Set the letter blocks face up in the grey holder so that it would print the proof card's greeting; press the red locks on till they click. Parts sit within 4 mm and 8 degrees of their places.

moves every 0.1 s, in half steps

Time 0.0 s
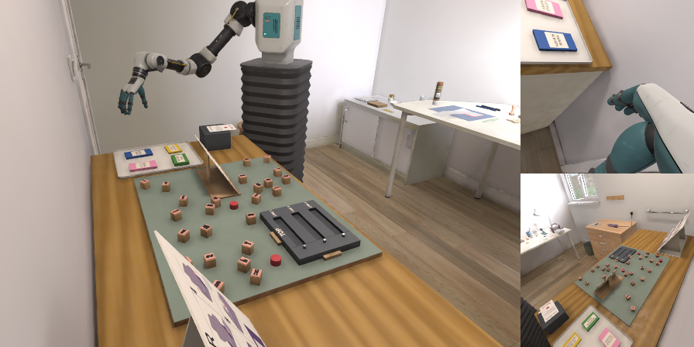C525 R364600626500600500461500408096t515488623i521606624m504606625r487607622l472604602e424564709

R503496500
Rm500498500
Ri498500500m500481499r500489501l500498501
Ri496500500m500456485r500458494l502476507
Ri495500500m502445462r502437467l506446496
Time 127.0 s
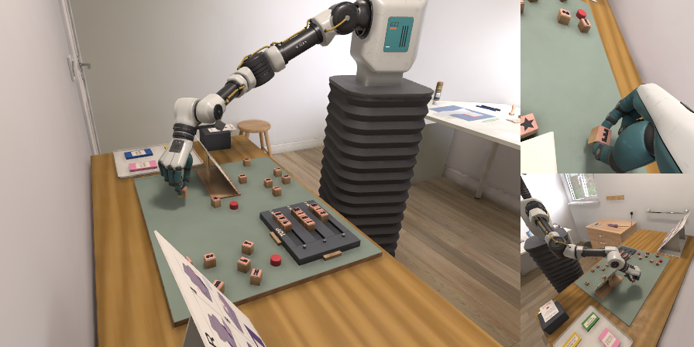C525 R449611464500600500473500404009t515530624i515563626m506544569r490540561l479540555e501543550

R527476443500496500500m500500497l500501498
R548486430500500500500m500500497r500501497l500501498
R569492430500508500500
R587494436500516500500m500500497l500501498
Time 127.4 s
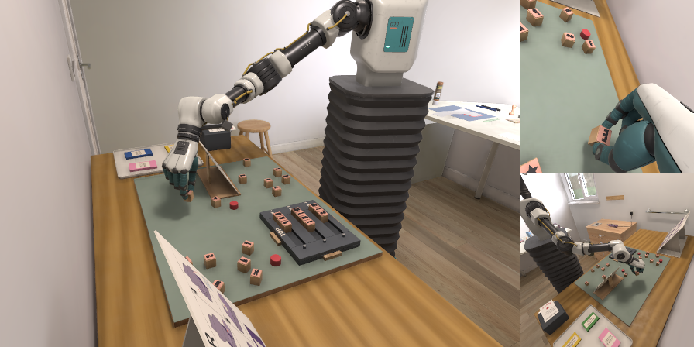C525 R455609453500600500474500403009t515530624i515563626m506544566r491540558l479540553e507548540

R594494446500524500500r499501499
R599496455500528500500
R601496464498532501500m500501499r499501499l500501499
R603496467498534501500
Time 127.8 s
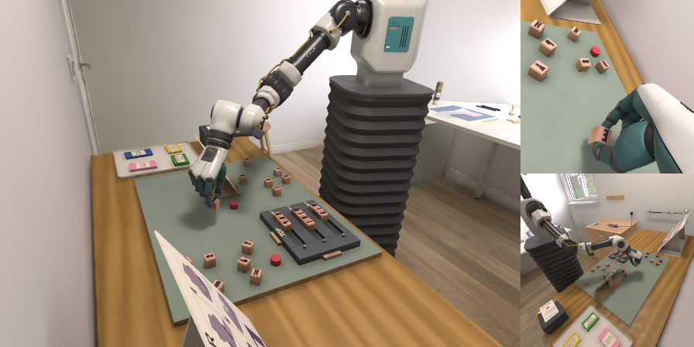C525 R474608442501600500458500409009t515530624i515563626m507544564r490541557l478541552e517558538

R604496471500536500500
R603496473500536500500r500502499
R603498475500536500500
R602498478500536500500
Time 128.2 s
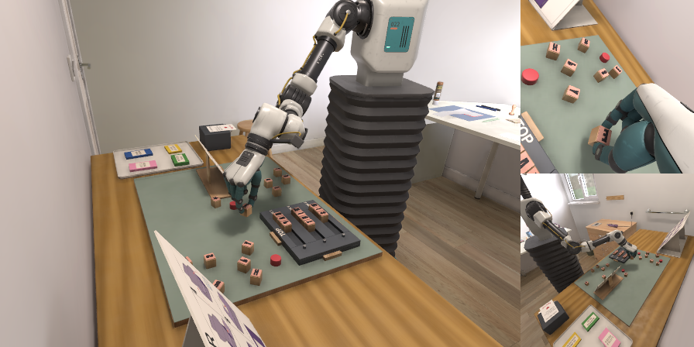C525 R495608435500600499436500423009t515530624i515563626m507545563r490543556l478542551e533567532

R604496480501536502500
R605496481501538502500
R604496480500538500500
R598498482500536500500
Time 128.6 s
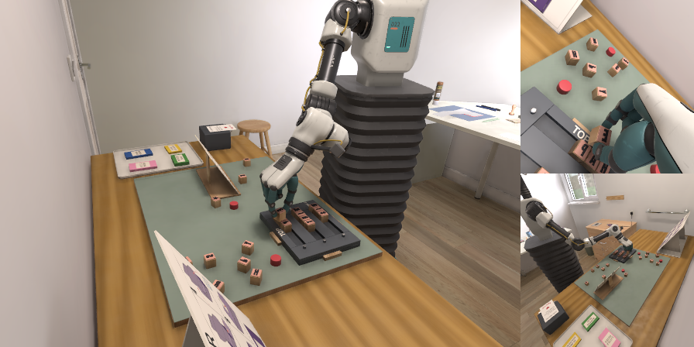C525 R518608430500600499417500445009t515530624i515563626m507545563r490543556l478542551e553571523

R589496484500532500500
R575498489501528502500
R560500491500522500500
R544506494502516499500
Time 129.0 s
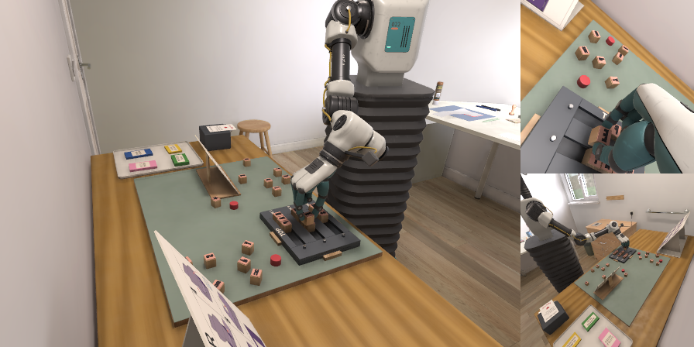C525 R534609427500600500407500463009t515530624i515563626m507545563r490543556l478542551e567568517

R529510497500510500500
R516516500
R507520502500502500500
R503516503
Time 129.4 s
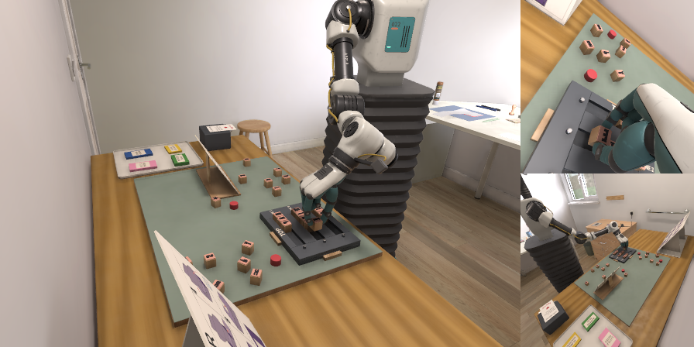C525 R538612426500600500405500468009t515530624i515563626m507545563r490543556l478542551e571567515

hold
hold
R500498503
hold
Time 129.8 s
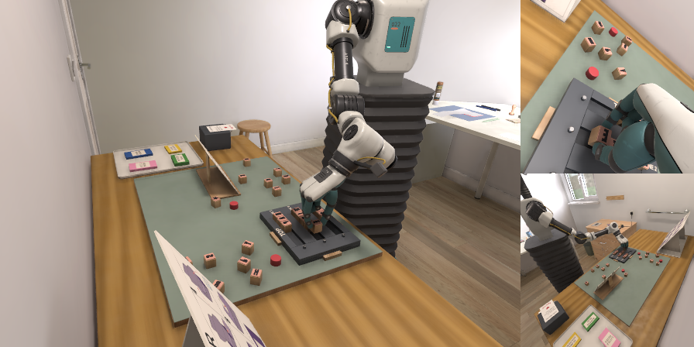C525 R538613426500600500405500468009t515530624i515563626m507545563r490543556l478542551e571567515

hold
R501496504
R499498508501502502500
R499502508
